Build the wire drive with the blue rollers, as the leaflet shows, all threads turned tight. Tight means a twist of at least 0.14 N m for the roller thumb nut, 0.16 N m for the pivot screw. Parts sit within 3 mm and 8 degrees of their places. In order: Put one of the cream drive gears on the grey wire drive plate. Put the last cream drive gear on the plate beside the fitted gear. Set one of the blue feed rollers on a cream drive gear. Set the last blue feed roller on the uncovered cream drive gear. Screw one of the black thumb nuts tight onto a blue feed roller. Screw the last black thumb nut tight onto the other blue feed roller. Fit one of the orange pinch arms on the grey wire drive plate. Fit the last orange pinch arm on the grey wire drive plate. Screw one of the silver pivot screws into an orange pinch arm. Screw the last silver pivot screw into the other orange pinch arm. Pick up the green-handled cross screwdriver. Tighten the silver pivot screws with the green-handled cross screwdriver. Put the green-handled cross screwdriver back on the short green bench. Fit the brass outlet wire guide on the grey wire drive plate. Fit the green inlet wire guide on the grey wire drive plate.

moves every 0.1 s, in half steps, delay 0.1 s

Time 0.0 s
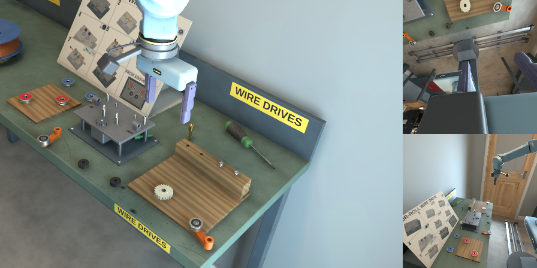C536 R494607415501600500578500437072e426529379

hold
R500498502
R503494507500500500476
R507506515500502500500
R508530521500506500500
R511558526500508500500
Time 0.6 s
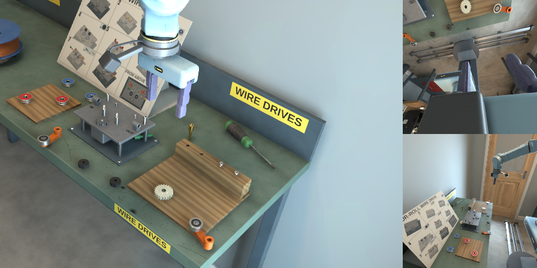C536 R495607417501600500577500437053e427530380

R512578532500510500500
R513592534500512500500
R513600534500514500500
R514602532500514500500
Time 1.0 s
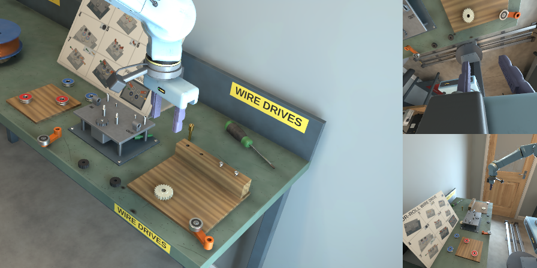C536 R497620423500600500573500432048e435535387

R512602532500512500500
R511602528500512500500
R511604526500514500500
R508596523500512500500
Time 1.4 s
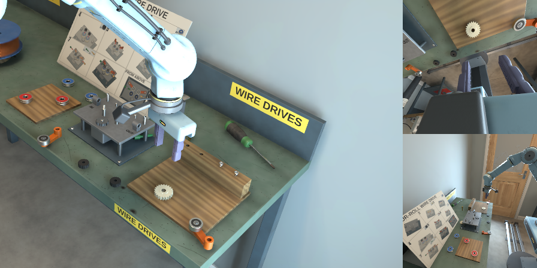C536 R500645430500600500566500424048e445545397

R506584519500510500500
R504566511502508498500
R503550506
R500526502500502500500
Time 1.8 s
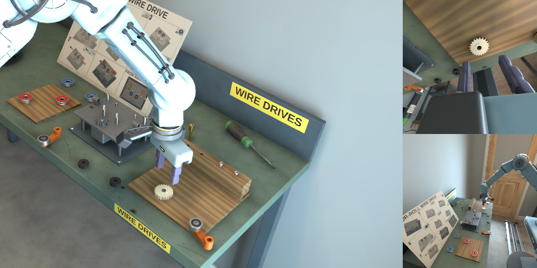C536 R502664434500600500559500419048e452556405

R500510502
hold
hold
R500502500
R500514498502500500500
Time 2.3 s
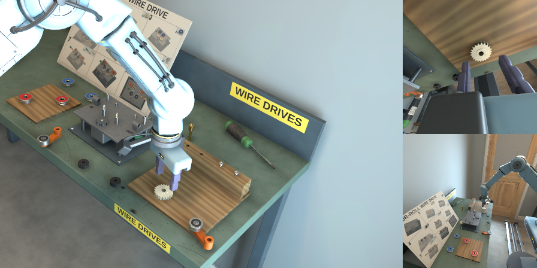C536 R502667435500600500559500419048e454558406

R497528496
R499534496502500500500
R500530498
R500526500
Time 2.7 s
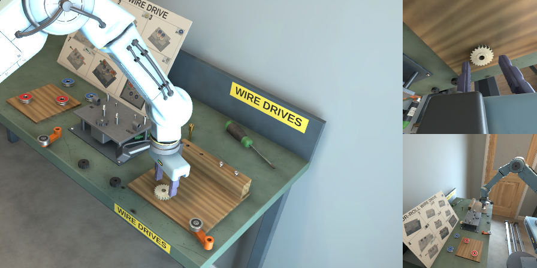C536 R502672434500600501559501419048e456561406

R500520500
R502512500
R501504496
R502500498
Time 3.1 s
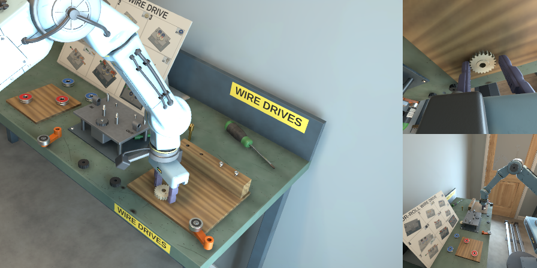C536 R502677434500600501559501419048e457563407

hold
R500500500500500500460
R500500500500500500460
R500500500500500500460
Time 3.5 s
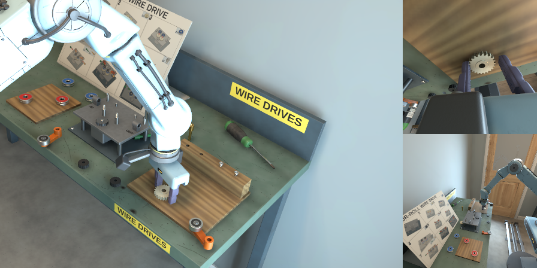C536 R502677434500600501559501419048e458563407

R500500500500500500490
R500500500500500500490
R500500500500500500490
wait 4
R498482502
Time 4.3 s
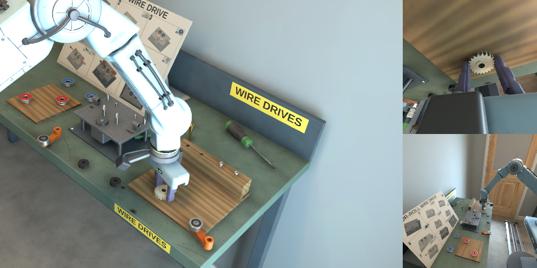C536 R502677434500600501559501419039e458563407

R493464507
R480450526
R466446545
R451444564
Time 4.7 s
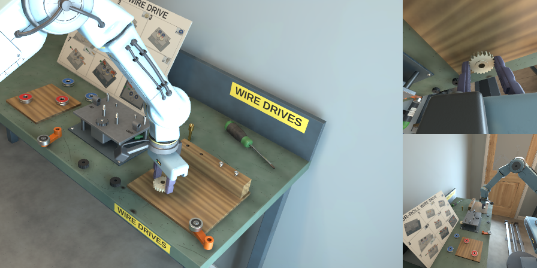C536 R500670436500600502559501419039e454559407

R441448574498500500500
R434454584
R433458586
R433464586
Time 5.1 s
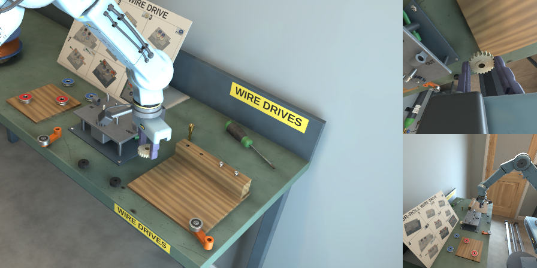C536 R488659452500600501558500419039e442554413

R433472586
R438480579498500500500
R446488569
R463500550
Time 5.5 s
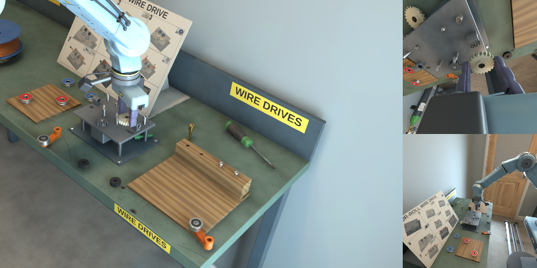C536 R474652470500600500558500419039e431553421

R475508531
R487506515
hold
hold
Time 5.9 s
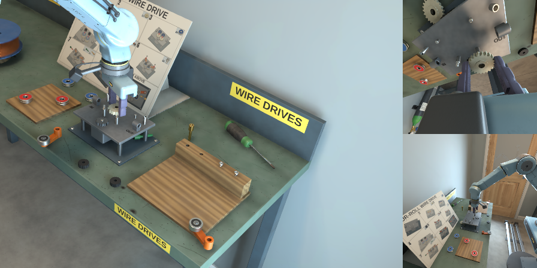C536 R468653478500600500558500419039e428555425

hold
R502502502
R503504506
R503508506502500500500
R501510504
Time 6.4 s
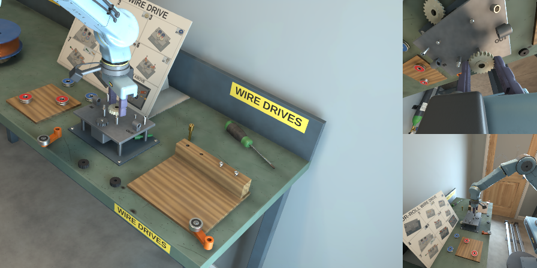C536 R468653479500600500558500419039e428556425

R500510500
R500510500
R500512500
R500512500
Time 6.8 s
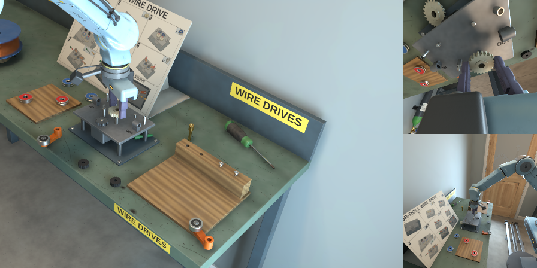C536 R468655479500600501558500419039e429557426

R500510500
R500506498
R500504498
R500504500
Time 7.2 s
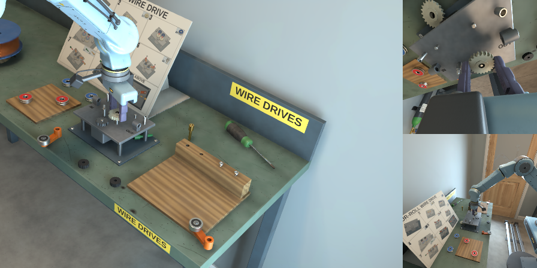C536 R468657479500600501558500419039e429558427

R500504500
R500504500
R500504500
R500506500
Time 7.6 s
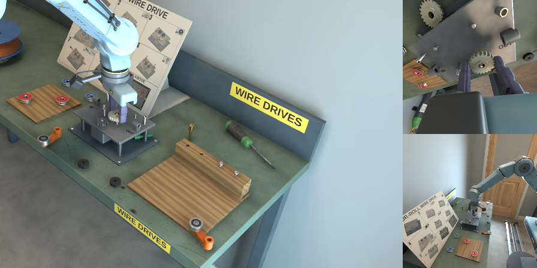C536 R468658479500600501558500419039e429558427

R502506500
R502504500
R502504500
R502508500
